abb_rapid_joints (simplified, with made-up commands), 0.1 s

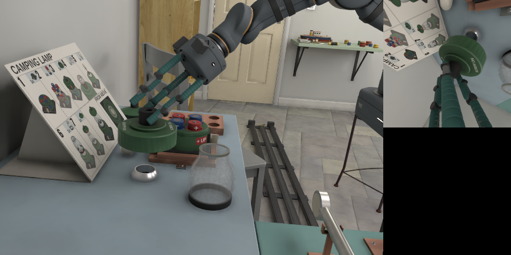R joints -91 96 52 70 58 35 -8, 719 237 168, 67 40 -62, -52 -33 -78, 46. Torso joints 758. Camera 590 985 406, 3 -94 -34, -100 -6 7
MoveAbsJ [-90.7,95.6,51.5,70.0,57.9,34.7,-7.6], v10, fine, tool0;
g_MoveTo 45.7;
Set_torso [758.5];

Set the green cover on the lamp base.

MoveAbsJ [-91.2,101.0,48.6,73.0,56.4,39.6,-12.0], v300, fine, tool0;
g_MoveTo 37.7;
